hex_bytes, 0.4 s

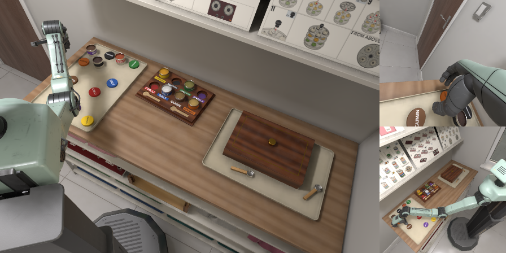R -591 947 1040, 0 100 0, -39 1 92, 61, tips 20 16 148, 30 96 150, 8 95 150, -13 48 80. Base. Camera 1075, 4 83 55, 100 -5 0

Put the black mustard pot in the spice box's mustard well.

64E7FA8668017FE8BE7938008008008008008008008008008008008007FF8007FE
